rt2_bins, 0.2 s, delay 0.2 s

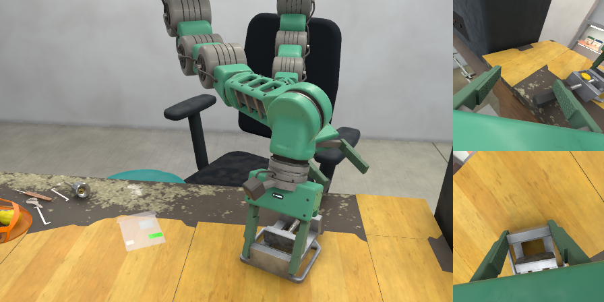R 658 -576 24, 11 -33 -94, -95 -31 0, 72. L 597 -290 52, 93 -19 -32, -20 -98 -1, 104. Base. Camera 1013 -986 496, -67 59 -45, 66 75 0

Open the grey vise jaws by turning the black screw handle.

0 128 128 128 128 128 128 103 127 128 126 128 128 128 0 128 128 128
